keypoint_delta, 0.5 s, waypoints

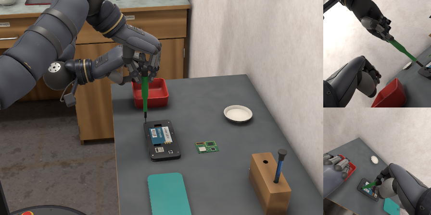R -40 470 823, 4 100 -9, 98 -3 18, 2, tips 17 34 124, 16 59 125, 6 45 63, -10 43 56, -22 42 50. L -41 526 937, 85 49 19, -51 86 6, 0, tips 21 -44 80, 18 -48 125, 6 -43 74, -10 -40 67, -22 -39 60. Base. Camera 1489, 0 56 83, 100 1 0

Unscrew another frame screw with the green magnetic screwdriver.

R495503496517500502499500519t500518494i504482492m500500500r500499500l500500500 L500500500t500500499i500500500m500500500r500500500l500500500 B500500500
